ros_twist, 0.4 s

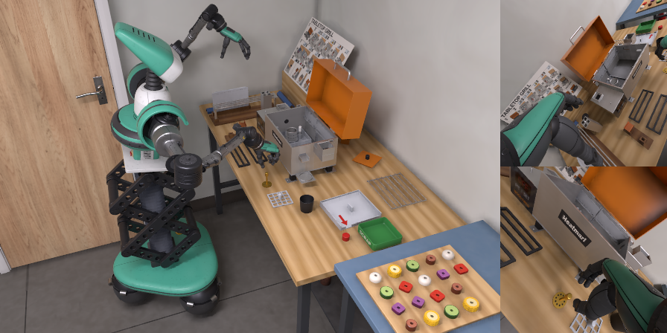R 456 -268 115, 1 0 -100, 96 29 1, 29, tips 15 25 125, 24 69 125, 6 69 125, -10 40 66, -21 39 60. L 462 203 403, -1 0 -100, -91 42 1, 96, tips 15 12 123, 21 -106 124, 4 -106 125, -13 -107 122, -28 -104 102. Base. Camera -51 -1817 1265, 22 78 -58, 96 -29 -4

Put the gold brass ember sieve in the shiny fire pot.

right_twist: {linear: {x: -0.004, y: 0.007, z: -0.088}, angular: {x: 0.00, y: 0.00, z: 0.00}}
right_gripper: {position: 0.029}
right_thumb: {thumb_x: 0.000, thumb_y: 0.000, thumb_z: 0.000}
right_index: {index_x: 0.000, index_y: 0.000, index_z: 0.000}
right_middle: {middle_x: 0.000, middle_y: 0.000, middle_z: 0.000}
right_ring: {ring_x: 0.000, ring_y: 0.000, ring_z: 0.000}
right_little: {little_x: 0.000, little_y: 0.000, little_z: 0.000}
left_twist: {linear: {x: 0.000, y: 0.000, z: 0.000}, angular: {x: 0.00, y: 0.00, z: 0.00}}
left_gripper: {position: 0.096}
left_thumb: {thumb_x: 0.000, thumb_y: 0.000, thumb_z: 0.000}
left_index: {index_x: 0.000, index_y: 0.000, index_z: 0.000}
left_middle: {middle_x: 0.000, middle_y: 0.000, middle_z: 0.000}
left_ring: {ring_x: 0.000, ring_y: 0.000, ring_z: 0.000}
left_little: {little_x: 0.000, little_y: 0.000, little_z: 0.000}
cmd_vel: {linear: {x: 0.000, y: 0.000}, angular: {z: 0.000}}
